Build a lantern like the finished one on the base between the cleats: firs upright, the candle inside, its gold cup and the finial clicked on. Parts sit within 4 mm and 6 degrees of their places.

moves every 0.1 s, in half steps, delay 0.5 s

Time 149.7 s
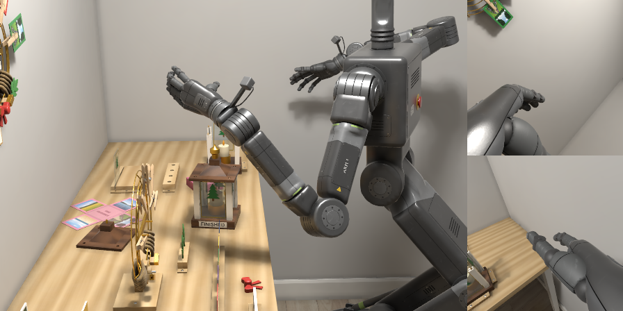C518 R567624819444571457440500580035t569593580i527638602m505648607r483629611l461597602e681571797 L478578646486482597591536519096t515512623i521394624m504394625r487393622l472396602e557656598

Rt469458496i500448500r506433450l517436463
Rt477471492m502485470r503475460
Rt489486495i500491498m501497492r501497485l506496477
Rt496497496i500498499m500499494r500500494l500500492
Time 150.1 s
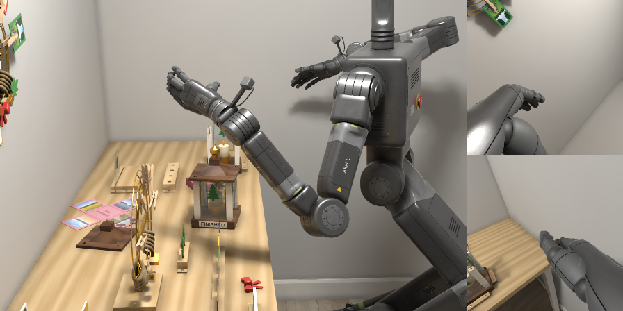C518 R567624819444571457440500580019t558597581i522627613m504635616r483631609l458615592e681571797 L478578646486482597591536519096t515512623i521394624m504394625r487393622l472396602e557656598

Rt498498499i500497499
Rt498499499l500500498 Lr500502501
Rt499499499 Li501500500m501500500r500525500l501510505
Rt499500498r500500499 Li502500500m502500500r501555484l504540505
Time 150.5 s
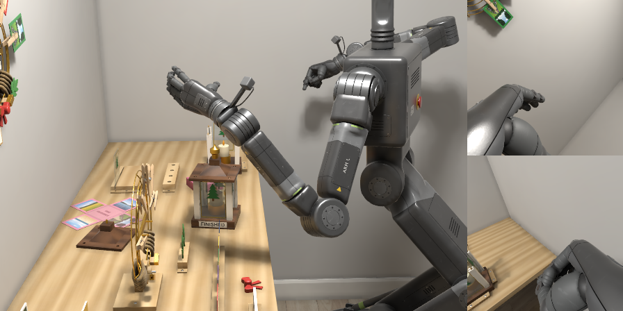C518 R567623819444571457440500580000t525547584i517552626m506544579r490540571l478538565e681571797 L478578646486482597591536519096t515512623i521394624m504394625r487393622l472396602e557656598

Rt499500499 Li502500500r502559458l507562483
Lr502537446l506551456
Lr502512463l503524456
Ll500502474
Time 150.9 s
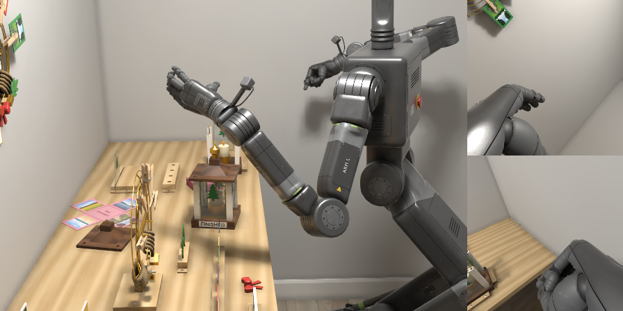C518 R567624819444571457440500580000t522544582i517547624m506543574r490540567l478539560e681571797 L478578646486482597591536519096t515512623i521394624m504394625r487395622l472396602e557656598

Lr500500496l500500494
L498498502r500500498l501500498
L498492512496504499500l501500498
L498488520492506498500t500498501i500502501m500502500l500499498
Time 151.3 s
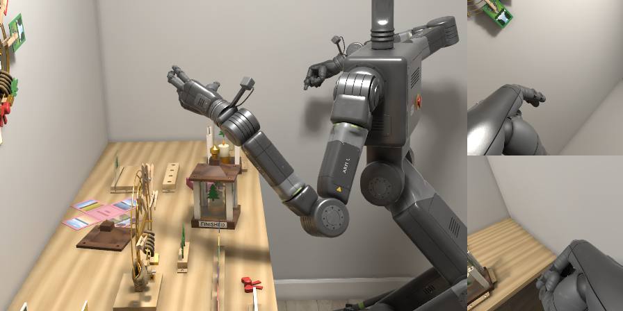C518 R567624819444571457440500580000t521544580i517547624m506543574r490540566l478539560e681571797 L478578646486482597591536519096t515512623i523394624m506394625r489460574l479462576e557656598

L498488528489508496500t500490503i500507502m500505501r500500499l500499498
L499488536485510495500t500498501i500504501m500502500r499500500l500500499
L500488543482512496500t500491502i500504501m500503500r500500499
L500488551480514496500t500478503i500508502m500510501r500500498l500500498
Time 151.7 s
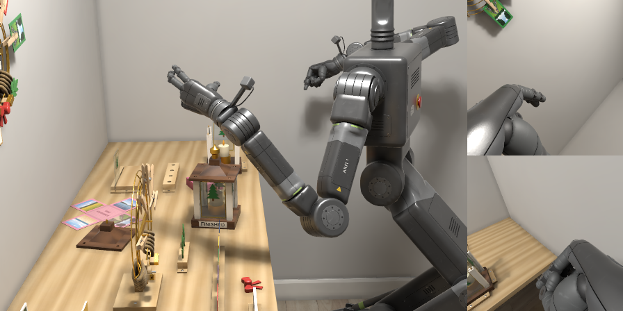C518 R567624819444571457440500580000t521544580i517547624m506543574r490540566l478539560e681571797 L478578646487483598591536519096t515512623i523394624m506394625r490460566l479462562e557656598

L501488557478516496500t500498500i501502500m500504500r500500501l500500501
R496500499 L501488566474518497500t500493501i500505501m500505500r500500499l500500499
R487504495500496500500 L500488569472518498500t501474498i499514501m500514499r500499498l500499498
R469512492502490500500 L500490573469520500500t500504498i500500499m500503499r500500501l501500500
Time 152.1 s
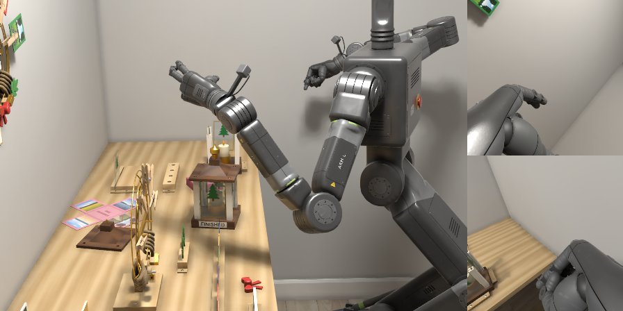C518 R567624819444571457440500580000t521544580i517547624m506543574r490540566l478539560e681571797 L479576654493493599593535509094t515507625i523400626m506397626r490460566l479461559e552651593

R444524487504482501500 L501490576469520502500
R425534479505476503500 L501492576471520502500t499517498i501493498m501496500l500500502
R411542474505472503500 L501494578471520504500t500504499i500500499l500500501
R405546473505470503500 L503494578470520506500t500498499i500503499m500503500
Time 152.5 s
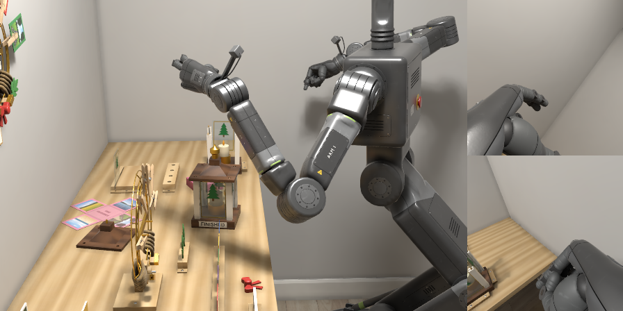C518 R567624819444571457440500580000t521544580i517547624m506543574r490540566l478539560e681571797 L480574665504508600594533494079t515498626i524404627m506403626r490460565l478461559e542640587

R402546472507470504500 L504494580470520508500i500504500
R404546472507470505500 L504496580472520509500t500497500i500505500m500504500
R404548470507470505500 L505498578471522511500t500485500i500508500m500508499r500500499l500500499
R406550471505470505500 L507500577473522513500t502469497i499515500m500515498r500500497l501500497
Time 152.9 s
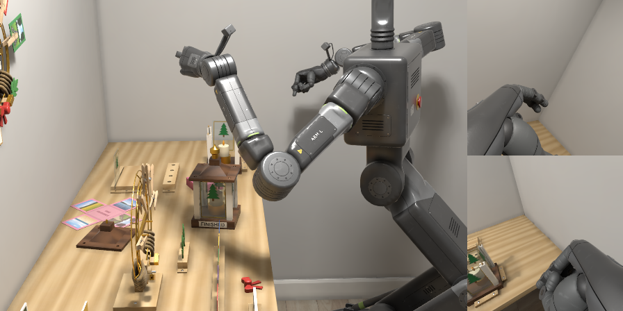C518 R554630815449571451429497570000t521544580i517547624m506543574r490540566l478539560e672577806 L481573683520532592591529470077t515499625i524406626m506407625r490460566l479461559e527625587

R406550469505470505500 L509500579473520515500t500499500i500502500m500502500r500499500l501500500
R408550471507470505500 L507502577474520515500t500508500i500499500m500499501r500500501l500500501
R408552469507470507500 L509504577476520518500i501496500
R412552470505472507500 L509506577476520518500t500503500i500501500m500501500
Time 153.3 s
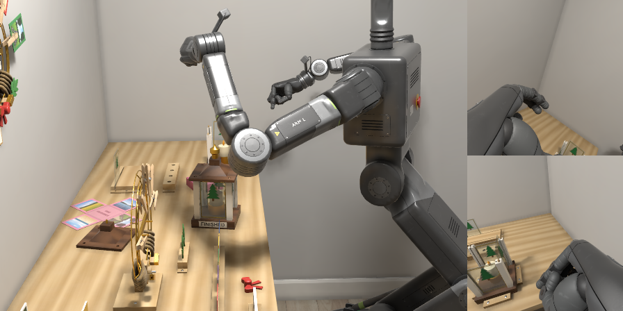C518 R533640809460572444414492551000t521544580i517547624m506543574r490540566l478539560e652589817 L482573700531553579583525450069t515495624i523411625m506411625r490460566l479461560e512614600

R414556470505472507500e387562471 L509508577478520520500t500499500i500502500
R418558473505474507500 L511510578478520520500t500496500i500503500m500503500
R433554478503480505500 L511514576480520520500t500491500i500503500m500503500
R453550482504484503500 L511516576481520523500t501476496i499511499m500511498r500500497l501499498
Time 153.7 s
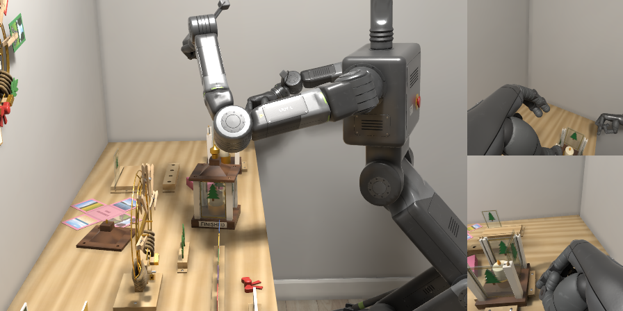C518 R513652802471573439405487529000t521544580i517547624m506543574r490540566l478539560e629603821 L483575717536571560571521432056t515487624i523417625m506417625r490460566l479461559e502605618

R472538488504490503500 L512520574483520525500t500499500i500501500m500501500r500499500l501500500
R487526493 L513522576483520525500t501485497i500510499m500510499r500500499l500500499
R496512499 L513528576485520525500t499508501i501500500m500500501r500500502l500500501
R500502500 L513534576486520528500t499503501i500502500m500501501r500500501l500500501
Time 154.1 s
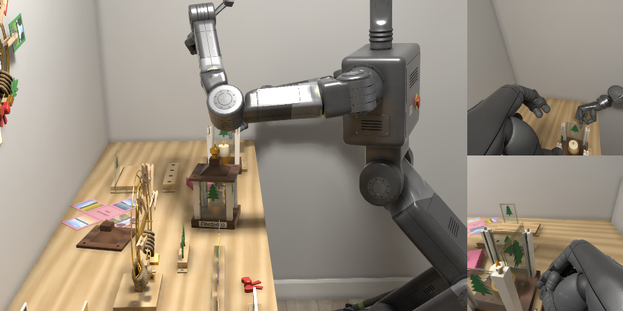C518 R494665796481573435402482509000t521544580i517547624m506543574r490540566l478539560e604617814 L485578734533585540556517419053t515487624i523419626m506419625r490460566l478461560e498596636

L512540574486520528500i500500501m500499501
L510544571489520526500t500500501i500503500m500503500
L511552569491518527500t501492499m500504499
L511558566493518525500t502475493i499511497m500512496r500500497l500500498e525502550
